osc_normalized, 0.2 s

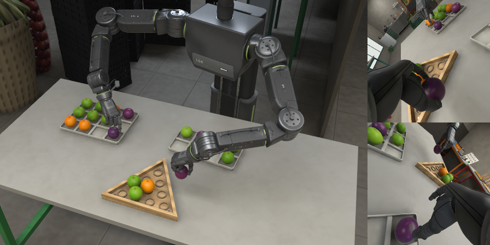R 452 -266 97, 1 0 -100, 39 92 0, 47, tips 13 -2 105, 13 80 106, 5 36 62, -8 34 55, -19 34 49. L 521 116 104, -1 0 -100, -26 97 0, 30, tips 13 -10 105, 13 -68 106, 5 -38 52, -9 -35 47, -18 -35 43. Base. Camera 1379 689 1191, -64 -42 -64, -56 83 1

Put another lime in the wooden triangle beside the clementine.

[-0.140, -0.261, -0.042, 0.005, -0.009, 0.073, -0.18, 0.000, 0.000, 0.000, 0.000, 0.000, 0.000, 0.000, 0.000, 0.000, 0.000, 0.000, 0.000, 0.000, 0.000, 0.000, 0.284, -0.006, -0.040, 0.003, -0.009, 0.211, 0.64, 0.000, 0.000, 0.000, 0.000, 0.000, 0.000, 0.000, 0.000, 0.000, 0.000, 0.000, 0.000, 0.000, 0.000, 0.000, 0.000, 0.000, 0.000]
